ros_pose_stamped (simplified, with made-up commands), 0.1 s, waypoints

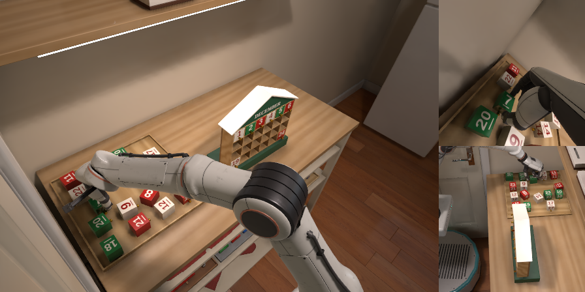R 727 299 47, 2 -7 -100, 99 17 1, 28, tips 22 33 177, 22 102 178, 9 62 106, -14 57 94, -31 56 85. Base. Camera 89 345 852, 55 -44 -71, -58 -81 6
pose: {position: {x: 0.7274, y: 0.2990, z: 0.0473}, orientation: {x: 0.643, y: 0.765, z: -0.021, w: 0.033}}
gripper: {position: 0.0279}
thumb: {thumb_x: 0.0218, thumb_y: 0.0329, thumb_z: 0.1766}
index: {index_x: 0.0217, index_y: 0.1021, index_z: 0.1778}
middle: {middle_x: 0.0088, middle_y: 0.0620, middle_z: 0.1056}
ring: {ring_x: -0.0140, ring_y: 0.0568, ring_z: 0.0938}
little: {little_x: -0.0306, little_y: 0.0556, little_z: 0.0847}
base: {forward: 0.0000, left: 0.0000, turn_left: 0.000}

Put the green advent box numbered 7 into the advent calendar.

pose: {position: {x: 0.7274, y: 0.2989, z: 0.0477}, orientation: {x: 0.647, y: 0.762, z: -0.022, w: 0.031}}
gripper: {position: 0.0250}
thumb: {thumb_x: 0.0218, thumb_y: 0.0374, thumb_z: 0.1756}
index: {index_x: 0.0217, index_y: 0.0977, index_z: 0.1768}
middle: {middle_x: 0.0088, middle_y: 0.0619, middle_z: 0.1050}
ring: {ring_x: -0.0141, ring_y: 0.0568, ring_z: 0.0935}
little: {little_x: -0.0302, little_y: 0.0556, little_z: 0.0842}
